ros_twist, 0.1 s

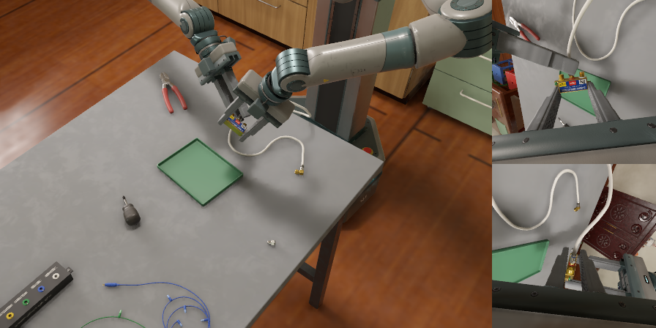R 623 176 135, 23 82 -53, -20 57 80, 22. L 670 196 139, 18 -50 -85, -28 80 -53, 54. Camera 1288 821 1020, -48 -45 -76, -69 72 0

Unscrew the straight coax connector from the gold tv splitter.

right_twist: {linear: {x: 0.000, y: 0.002, z: 0.003}, angular: {x: 0.68, y: 0.17, z: 0.00}}
right_gripper: {position: 0.022}
left_twist: {linear: {x: -0.001, y: 0.001, z: -0.006}, angular: {x: -0.67, y: -0.31, z: 0.01}}
left_gripper: {position: 0.044}
